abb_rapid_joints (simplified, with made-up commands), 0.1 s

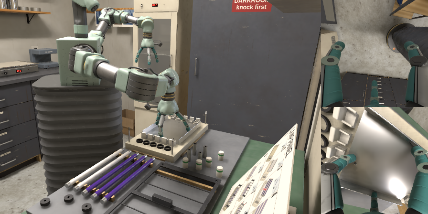R joints 79 58 -91 124 -133 101 166, 403 -263 910, 2 1 -100, 64 77 3, 142, tips 0 -56 147, 81 46 140, -82 47 140. L joints -21 126 25 112 -87 93 -85, 394 377 1141, 0 0 -100, 0 -100 0, 142, tips 0 82 147, 71 -41 147, -71 -41 147. Torso joints 399. Base. Camera 176 -1288 1359, 18 94 -30, 98 -18 2
T_ROB_R: MoveAbsJ [78.5,57.5,-90.7,123.8,-133.1,100.5,165.6], v10, fine, tool0;
T_ROB_R: g_MoveTo 142.1;
T_ROB_R: Set_thumb [0.0,-56.4,146.9];
T_ROB_R: Set_index [80.8,45.5,140.0];
T_ROB_R: Set_middle [-81.7,46.5,139.6];
T_ROB_L: MoveAbsJ [-20.7,125.9,24.5,112.4,-86.5,92.6,-84.5], v10, fine, tool0;
T_ROB_L: g_MoveTo 142.1;
T_ROB_L: Set_thumb [0.0,82.0,146.6];
T_ROB_L: Set_index [71.1,-41.1,146.5];
T_ROB_L: Set_middle [-71.1,-41.0,146.5];
Set_torso [399.1];
Set_base [0.0,0.0,0.0];

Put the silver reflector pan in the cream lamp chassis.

T_ROB_R: MoveAbsJ [78.5,57.7,-90.5,123.9,-133.1,100.3,165.7], v20, fine, tool0;
T_ROB_R: Set_thumb [0.0,-61.9,146.9];
T_ROB_R: Set_index [81.2,43.7,138.8];
T_ROB_R: Set_middle [-82.9,44.5,137.9];
